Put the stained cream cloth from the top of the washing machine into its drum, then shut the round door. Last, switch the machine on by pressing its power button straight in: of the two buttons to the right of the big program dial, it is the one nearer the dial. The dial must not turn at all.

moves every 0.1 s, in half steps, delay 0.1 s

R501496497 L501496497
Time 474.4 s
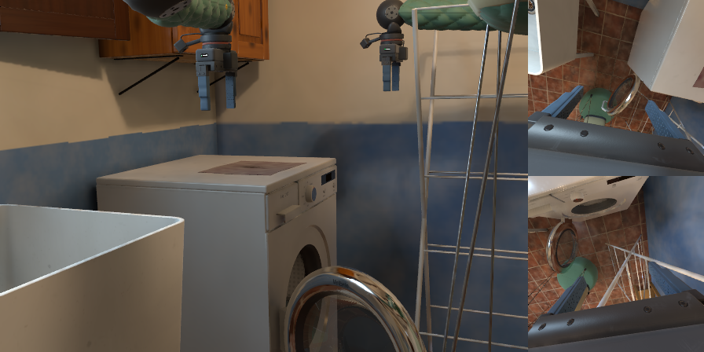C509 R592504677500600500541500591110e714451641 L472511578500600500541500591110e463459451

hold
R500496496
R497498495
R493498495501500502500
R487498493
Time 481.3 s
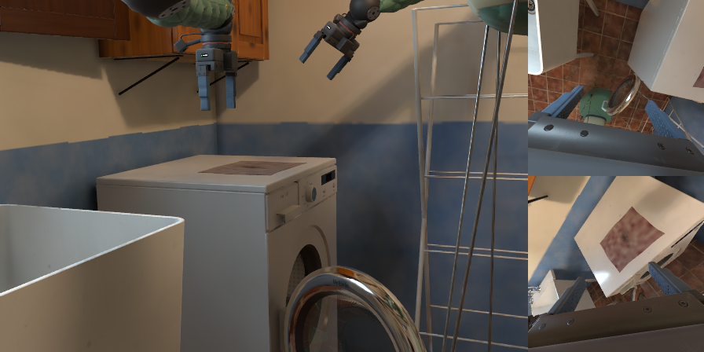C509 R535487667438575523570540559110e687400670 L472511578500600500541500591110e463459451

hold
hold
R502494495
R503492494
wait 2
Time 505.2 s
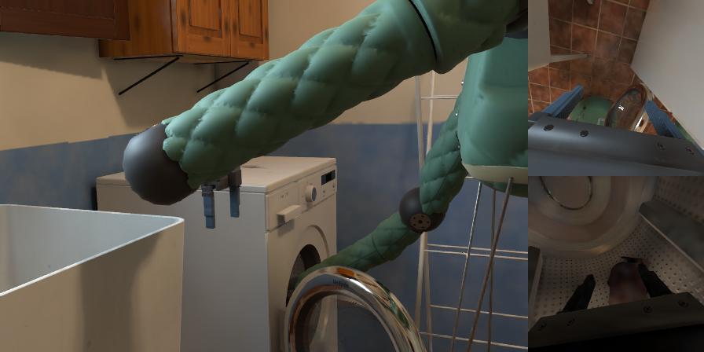C509 R484685703433555550560500580077e600578611 L472576578500600500541500591110e463524452

hold
hold
hold
hold
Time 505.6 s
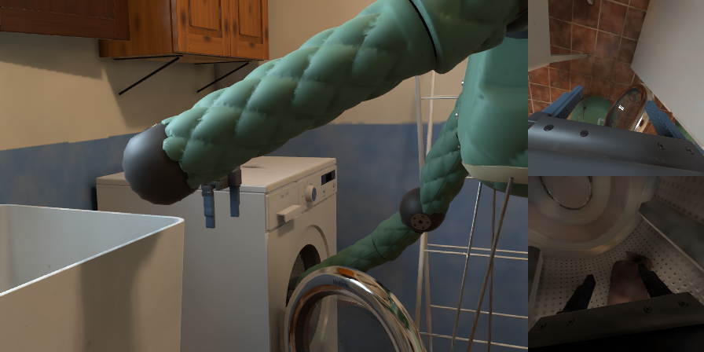C509 R484685703433555550560500580077e600578611 L472576578500600500541500591110e463524452

hold
hold
hold
R516490487
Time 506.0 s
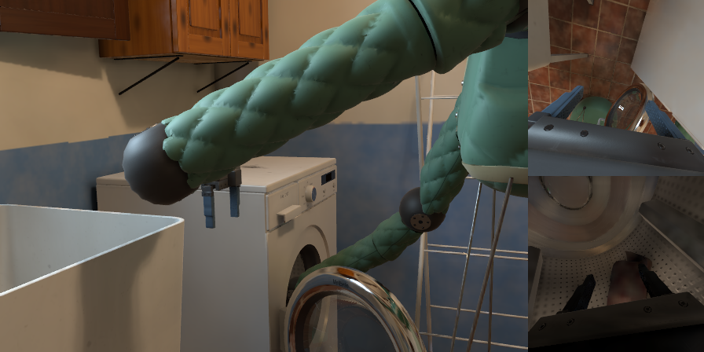C509 R484685703433555550560500580077e600578611 L472576578500600500541500591110e463524452

R535484476501500502500
R562482464502498504500
R579474457503498505500
R594474456503500505500
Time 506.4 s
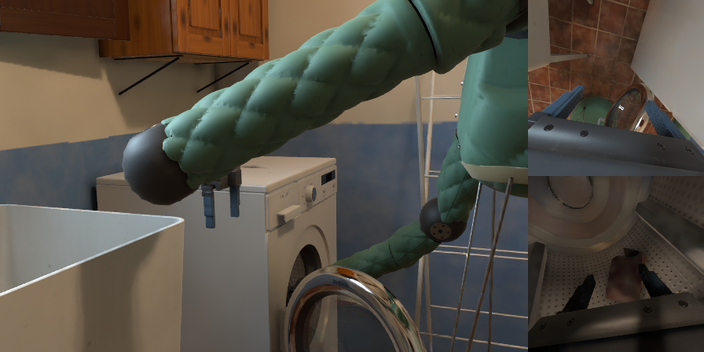C509 R493683699432554550559500580077e612584606 L472576578500600500541500591110e463524452

R598474454501500506500
R603476455503500505500
R602478458503500505500
R604482457
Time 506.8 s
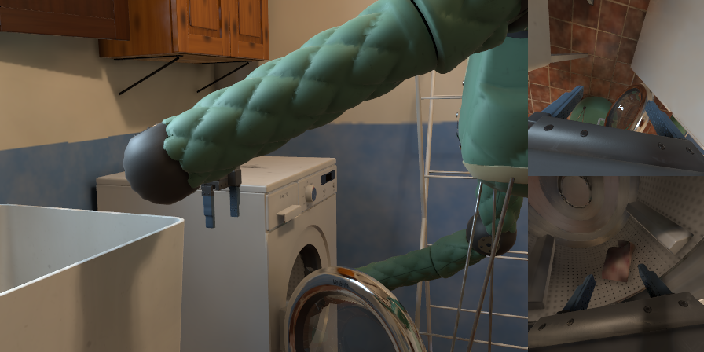C509 R513678690431551551560501580077e638591594 L472576578500600500541500591110e463524452

R606482461502502504500
R603486464
R609490466503504501500
R605488468502504499500
